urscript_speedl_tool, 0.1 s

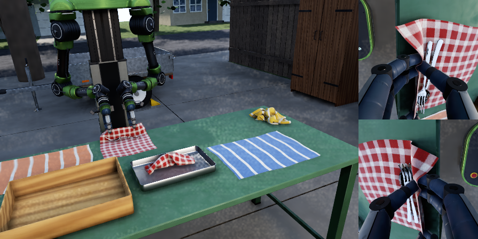R -420 617 1364, 13 94 -32, -35 34 87, 0, tips 0 -6 147, 12 4 148, -12 4 148. L -293 618 1416, 13 94 -32, 36 -35 -87, 0, tips 0 7 146, 12 -4 147, -12 -5 148. Base. Camera 673, -2 39 92, 100 5 0

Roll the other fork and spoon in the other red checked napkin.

speedl(in_tool([0.000, -0.046, 0.001, -0.53, 0.00, 0.04]), a=5) # right
rq_move(255) # right
set_thumb([0.000, 0.010, -0.010]) # right
set_index([0.000, -0.012, -0.009]) # right
set_middle([0.000, 0.000, 0.000]) # right
speedl(in_tool([0.001, 0.049, 0.004, 0.46, 0.03, -0.01]), a=5) # left
rq_move(255) # left
set_thumb([0.000, -0.010, 0.000]) # left
set_index([0.000, 0.000, 0.000]) # left
set_middle([0.000, 0.012, -0.011]) # left
set_base([0.000, 0.000, 0.00])
